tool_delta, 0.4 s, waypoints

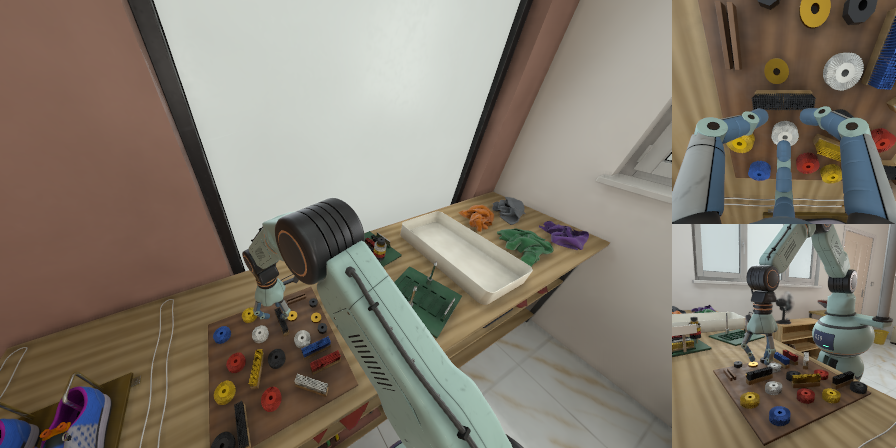R -205 683 447, 1 100 -1, -1 -1 -100, 43, tips 0 -29 146, 26 15 146, -25 14 146. Base. Camera 780, 0 58 81, 100 0 0

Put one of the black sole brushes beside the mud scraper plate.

R511494525500500500501t500500500i500500500m500500500 B500500500
